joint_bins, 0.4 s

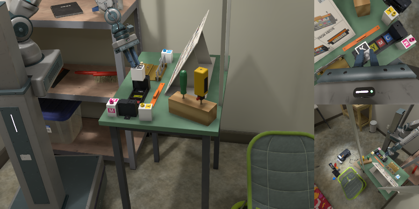R joints 52 38 -39 123 -1 6 52, 33 -500 153, -33 -38 -87, -75 66 0, 16. Torso joints 591. Base. Camera -1382 -698 856, 84 7 -54, 4 -100 -6

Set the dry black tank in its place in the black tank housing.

138 145 139 127 132 110 129 23 128 128 128 128
